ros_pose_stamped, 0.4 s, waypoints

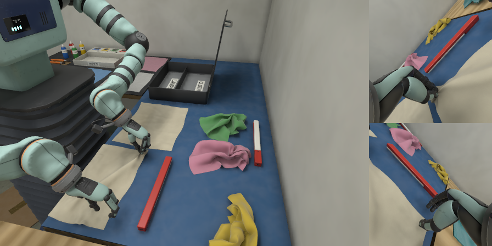R 386 -272 35, 2 0 -100, 100 3 2, 30, tips 12 18 105, 18 60 105, 3 61 105. L 386 -42 28, 3 0 -100, -100 -3 -3, 0, tips 12 -33 104, 18 -39 105, 6 -38 105. Base. Camera 662 -528 527, -21 79 -58, 97 25 0
right_pose: {position: {x: 0.3860, y: -0.2721, z: 0.0354}, orientation: {x: 0.695, y: 0.719, z: 0.007, w: 0.006}}
right_gripper: {position: 0.0297}
right_thumb: {thumb_x: 0.0125, thumb_y: 0.0185, thumb_z: 0.1047}
right_index: {index_x: 0.0176, index_y: 0.0605, index_z: 0.1055}
right_middle: {middle_x: 0.0031, middle_y: 0.0610, middle_z: 0.1053}
left_pose: {position: {x: 0.3860, y: -0.0420, z: 0.0281}, orientation: {x: -0.718, y: 0.696, z: -0.009, w: 0.009}}
left_gripper: {position: 0.0000}
left_thumb: {thumb_x: 0.0119, thumb_y: -0.0329, thumb_z: 0.1038}
left_index: {index_x: 0.0176, index_y: -0.0392, index_z: 0.1045}
left_middle: {middle_x: 0.0059, middle_y: -0.0378, middle_z: 0.1047}
base: {forward: 0.0000, left: 0.0000, turn_left: 0.000}

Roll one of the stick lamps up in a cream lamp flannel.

right_pose: {position: {x: 0.3901, y: -0.2721, z: 0.0324}, orientation: {x: 0.697, y: 0.717, z: 0.008, w: 0.009}}
right_gripper: {position: 0.0299}
right_thumb: {thumb_x: 0.0126, thumb_y: 0.0182, thumb_z: 0.1047}
right_index: {index_x: 0.0175, index_y: 0.0603, index_z: 0.1055}
right_middle: {middle_x: 0.0032, middle_y: 0.0611, middle_z: 0.1053}
left_pose: {position: {x: 0.3858, y: -0.0422, z: 0.0284}, orientation: {x: -0.718, y: 0.696, z: -0.004, w: 0.009}}
left_thumb: {thumb_x: 0.0154, thumb_y: -0.0532, thumb_z: 0.0950}
left_index: {index_x: 0.0158, index_y: -0.0256, index_z: 0.0977}
left_middle: {middle_x: 0.0045, middle_y: -0.0317, middle_z: 0.1016}
base: {forward: -0.0002, left: 0.0000, turn_left: 0.000}
